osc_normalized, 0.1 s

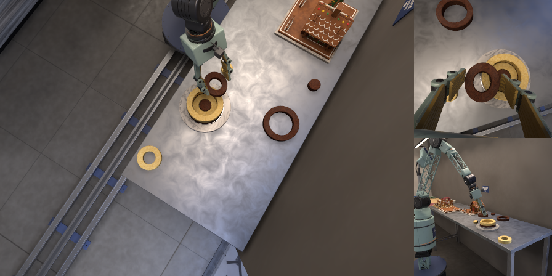R 671 -291 141, 37 4 -93, 8 -100 -2, 88. Base. Camera 974 -522 1110, -14 9 -99, 52 86 1

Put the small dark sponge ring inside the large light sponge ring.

[0.048, -0.102, -0.009, 0.000, 0.001, -0.036, 0.01, 0.000, 0.000, 0.000]
